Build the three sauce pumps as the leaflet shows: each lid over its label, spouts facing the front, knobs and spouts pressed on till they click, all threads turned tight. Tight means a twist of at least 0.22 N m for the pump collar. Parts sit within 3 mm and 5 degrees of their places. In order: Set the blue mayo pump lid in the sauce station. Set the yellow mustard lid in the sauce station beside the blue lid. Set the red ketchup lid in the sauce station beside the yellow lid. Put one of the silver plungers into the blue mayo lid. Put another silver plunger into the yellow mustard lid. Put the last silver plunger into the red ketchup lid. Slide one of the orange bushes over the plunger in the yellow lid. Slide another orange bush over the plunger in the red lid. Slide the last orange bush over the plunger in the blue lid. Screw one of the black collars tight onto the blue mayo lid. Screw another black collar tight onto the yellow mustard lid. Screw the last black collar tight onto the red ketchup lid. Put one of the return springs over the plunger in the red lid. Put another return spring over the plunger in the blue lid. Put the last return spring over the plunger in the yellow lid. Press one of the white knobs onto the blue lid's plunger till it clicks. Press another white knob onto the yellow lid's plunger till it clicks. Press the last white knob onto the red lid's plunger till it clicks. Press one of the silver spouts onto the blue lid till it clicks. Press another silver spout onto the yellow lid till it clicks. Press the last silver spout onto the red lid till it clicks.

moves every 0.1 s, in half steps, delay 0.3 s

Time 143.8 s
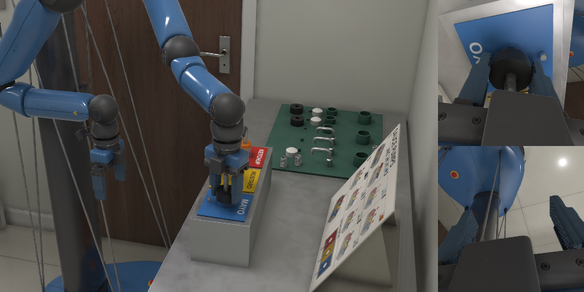C528 R429708584500600500464500407094e354645611 L505691547500600500420500559050e476626621

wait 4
L500500500500506500511
hold
hold
hold
L500484500
L500456500
L499430502500500500507
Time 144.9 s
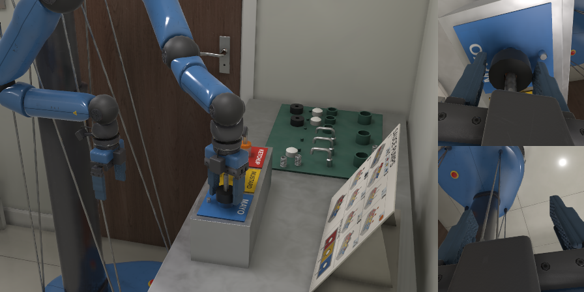C528 R429708584500600500464500407094e354645611 L505691547500600500421500561060e476626621

L499412502
L508418511500496500500
L524440525500490500500
L543468545499484502500
L559492566499478502500
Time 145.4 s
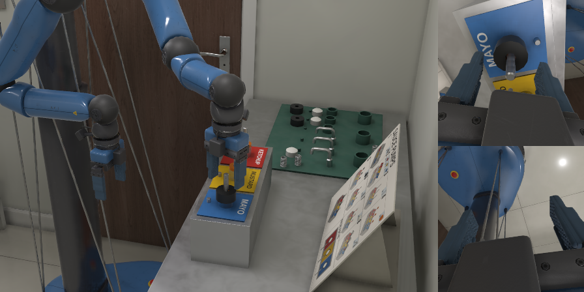C528 R429708584500600500464500407094e354645611 L505677547500600500421500562067e476626621

L569510578499472502500
L570522580499470502500
L566526580497470501500
L561528580497472501500
L559528581500470500500
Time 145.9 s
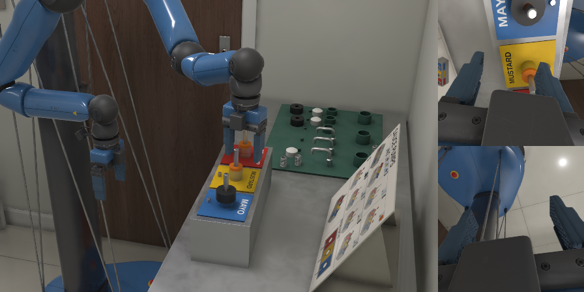C528 R429708584500600500464500407094e354645611 L518670561499600498412500547067e482633630

L558528583500470500500
L556528587500470500500
L551528589500468500500
L547526591500468500500
L544526594500468500500
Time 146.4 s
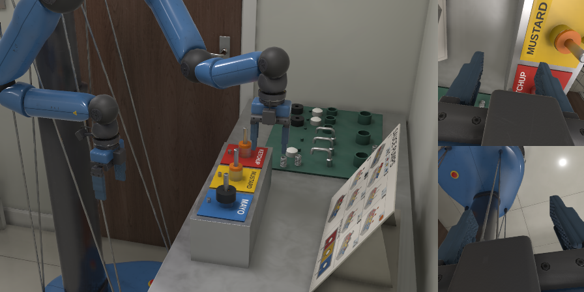C528 R429708584500600500464500407094e354645611 L534677581499600496403500523067e487643645

L539524594500468500500
L536522597500468500500
L535522599502466501500
L532522600503466499500
L532520600503466499500
